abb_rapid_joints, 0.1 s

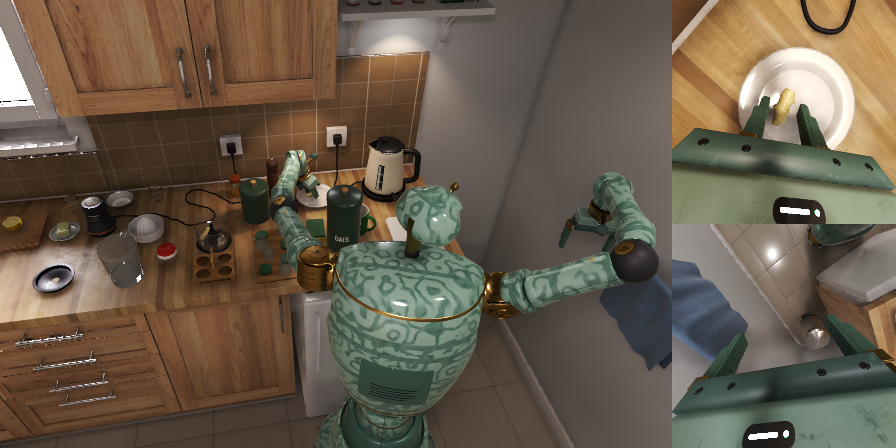R joints 28 136 -20 106 164 -100 29, 320 -498 256, 0 0 -100, 0 100 0, 110. L joints 87 36 -70 37 -117 84 117, 699 392 21, 34 -20 -92, -59 -81 -4, 39. Torso joints 295. Base. Camera -789 59 1215, 74 11 -67, 17 -98 2
T_ROB_R: MoveAbsJ [27.7,136.2,-19.9,106.5,163.9,-100.1,28.6], vmax, fine, tool0;
T_ROB_R: g_MoveTo 110.0;
T_ROB_L: MoveAbsJ [87.3,36.2,-70.1,37.4,-117.3,83.7,116.6], vmax, fine, tool0;
T_ROB_L: g_MoveTo 38.8;
Set_torso [294.7];
Set_base [0.0,0.0,0.0];

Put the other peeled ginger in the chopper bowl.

T_ROB_R: MoveAbsJ [27.6,136.2,-19.8,106.4,163.9,-100.1,28.6], vmax, fine, tool0;
T_ROB_L: MoveAbsJ [87.3,35.8,-70.1,36.7,-117.3,83.6,116.4], vmax, fine, tool0;
T_ROB_L: g_MoveTo 39.1;
Set_base [-0.1,0.0,0.0];
